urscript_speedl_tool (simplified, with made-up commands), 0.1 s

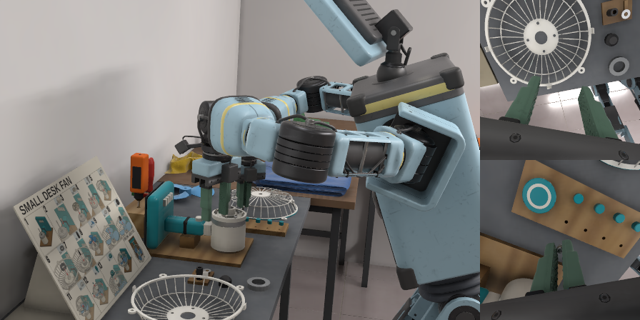R 40 645 1933, -1 100 0, 90 1 43, 8. L -30 501 1431, 0 100 0, 60 0 80, 48. Base. Camera 734, 1 26 97, 100 -5 0

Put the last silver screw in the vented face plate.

right: speedl(in_tool([-0.128, -0.096, -0.164, 0.03, 0.01, 1.22]), a=5)
right: rq_move(255)
left: speedl(in_tool([0.000, 0.000, 0.000, 0.00, 0.00, 0.00]), a=5)
left: rq_move(144)
set_base([0.000, 0.000, 0.00])
